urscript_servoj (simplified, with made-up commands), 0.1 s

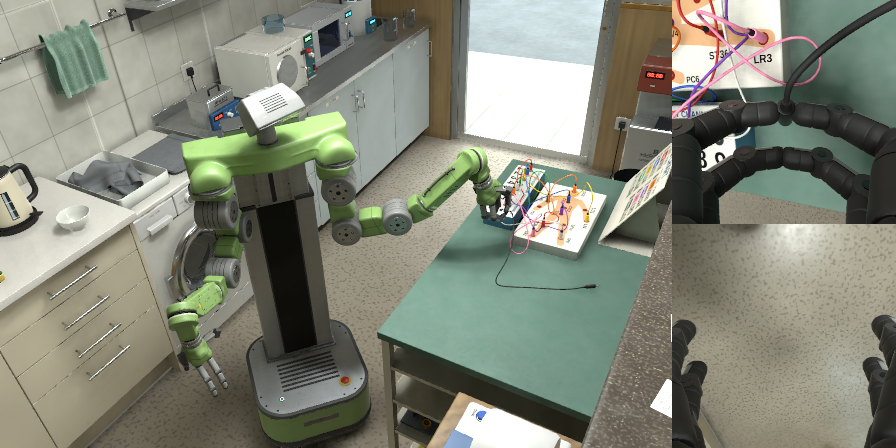R joints 26 -36 93 57 113 157 58, 396 -342 751, -2 3 -100, 87 48 0, 126, tips 18 -74 147, 18 74 147, -18 74 147, -18 -74 147. L joints 71 4 83 50 50 -144 105, 222 705 935, 3 44 -90, 56 -75 -35, 7, tips 18 12 130, 18 -11 131, -18 -6 130, -18 6 129. Torso joints 520. Base. Camera 1692 -176 2111, -80 17 -57, 27 96 -9
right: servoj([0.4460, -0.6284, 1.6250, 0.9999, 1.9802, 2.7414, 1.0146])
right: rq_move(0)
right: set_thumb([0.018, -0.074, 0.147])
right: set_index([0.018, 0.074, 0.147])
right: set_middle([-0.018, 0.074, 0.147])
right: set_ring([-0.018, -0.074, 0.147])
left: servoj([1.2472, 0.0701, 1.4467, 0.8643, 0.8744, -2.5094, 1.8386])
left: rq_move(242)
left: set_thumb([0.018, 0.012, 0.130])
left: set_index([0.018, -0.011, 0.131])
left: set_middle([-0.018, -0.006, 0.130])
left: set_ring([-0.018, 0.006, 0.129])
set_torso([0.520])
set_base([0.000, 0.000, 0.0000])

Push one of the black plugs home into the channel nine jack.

left: servoj([1.2543, 0.0441, 1.4467, 0.8950, 0.8343, -2.4619, 1.8913])
left: rq_move(255)
left: set_thumb([0.018, 0.008, 0.128])
left: set_index([0.018, -0.003, 0.126])
left: set_middle([-0.018, 0.000, 0.126])
left: set_ring([-0.018, 0.000, 0.127])
set_base([0.000, 0.000, 0.0002])
